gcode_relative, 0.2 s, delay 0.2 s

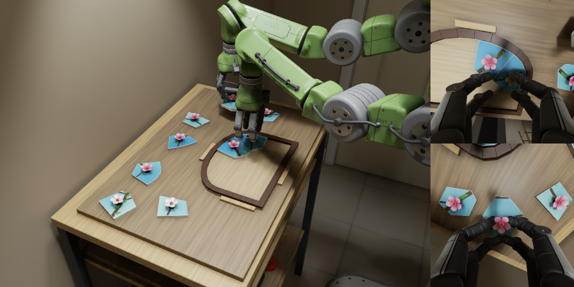R 634 -182 920, 0 0 -100, 84 54 0, 14, tips 19 -16 146, 18 14 146, -18 6 143, -18 -6 143. L 511 -26 918, 0 -2 -100, 11 -99 2, 33, tips 18 24 146, 18 -25 146, -18 -24 147, -18 24 146. Base. Camera 180 830 1566, 36 -71 -60, -90 -44 -2

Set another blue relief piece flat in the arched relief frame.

T1 G91 G1 X-24.8 Y17.2 Z-0.6 A0.0 B-0.3 C22.9 S0.2
T1 M100 (thumb) 0.0 0.3 -1.3
T1 M100 (index) 0.0 -2.0 -1.1
T1 M100 (middle) 0.0 -1.3 -0.3
T1 M100 (ring) 0.0 0.4 -0.4
T2 G91 G1 X13.0 Y21.2 Z0.0 A-0.2 B0.1 C21.4 S32.3
